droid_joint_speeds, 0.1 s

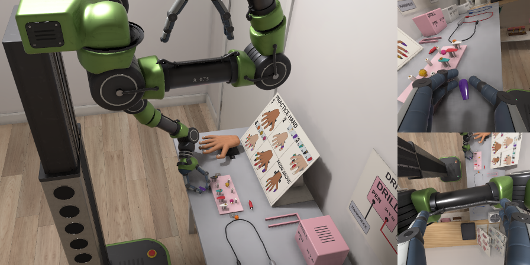R joints -5 80 125 -4 115 2, 275 -198 1628, 0 0 -100, 100 0 0, 126, tips 0 -75 146, 12 74 147, -12 74 147. L joints 8 2 46 48 -85 -47, 380 58 798, 39 -81 -44, -91 -26 -33, 19, tips 0 18 145, 12 -18 147, -12 -18 146. Torso joints 808. Base. Camera 88 -982 2021, 19 74 -65, 98 -22 3

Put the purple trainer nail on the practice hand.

[0.01, 0.00, 0.00, 0.01, 0.00, -0.01, 0.00, 0.000, 0.000, 0.000, 0.000, 0.000, 0.000, 0.000, 0.000, 0.000, 0.00, 0.00, 0.01, 0.00, 0.00, 0.01, 0.91, 0.000, 0.000, 0.000, 0.000, 0.010, 0.000, 0.000, 0.010, 0.000, -0.001, 0.000, 0.000, 0.00]
